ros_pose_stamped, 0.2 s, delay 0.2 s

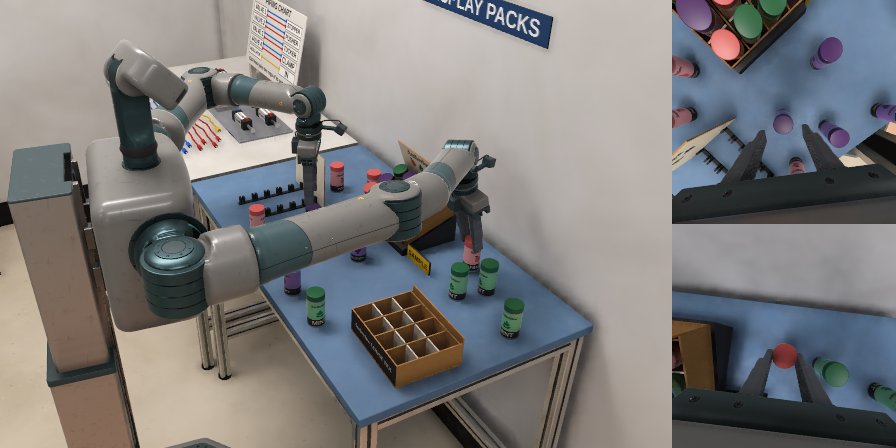R 815 78 89, 24 2 -97, 11 -99 0, 41. L 487 376 131, 0 0 -100, -41 -91 0, 66. Base. Camera 24 -1156 1025, 28 80 -53, 94 -33 0
right_pose: {position: {x: 0.8147, y: 0.0784, z: 0.0895}, orientation: {x: -0.991, y: -0.054, z: -0.121, w: 0.005}}
right_gripper: {position: 0.0412}
left_pose: {position: {x: 0.4871, y: 0.3760, z: 0.1313}, orientation: {x: 0.978, y: -0.208, z: 0.001, w: 0.001}}
left_gripper: {position: 0.0657}
base: {forward: 0.0000, left: 0.0000, turn_left: 0.000}

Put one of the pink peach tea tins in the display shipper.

right_pose: {position: {x: 0.8042, y: 0.0662, z: 0.1759}, orientation: {x: -0.992, y: -0.036, z: -0.118, w: 0.004}}
right_gripper: {position: 0.0327}
left_pose: {position: {x: 0.4869, y: 0.3759, z: 0.1315}, orientation: {x: 0.978, y: -0.208, z: 0.001, w: 0.001}}
left_gripper: {position: 0.0662}
base: {forward: 0.0001, left: 0.0000, turn_left: 0.000}
